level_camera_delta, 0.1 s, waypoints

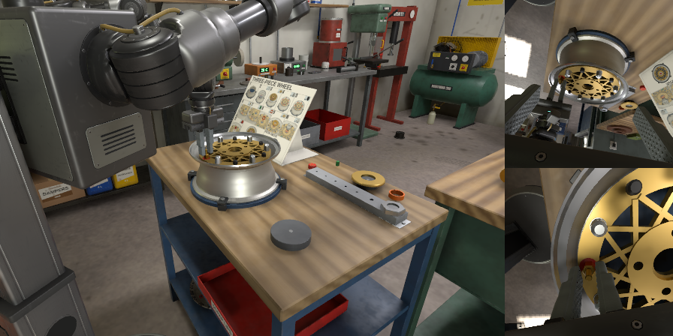R -140 333 826, 0 100 0, 73 0 68, 17. L -269 171 1072, 44 77 -46, 72 0 69, 110. Base. Camera 477, 0 43 90, 100 1 0

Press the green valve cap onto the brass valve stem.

R504481501500500500500 L500499500500501500500 B500500500
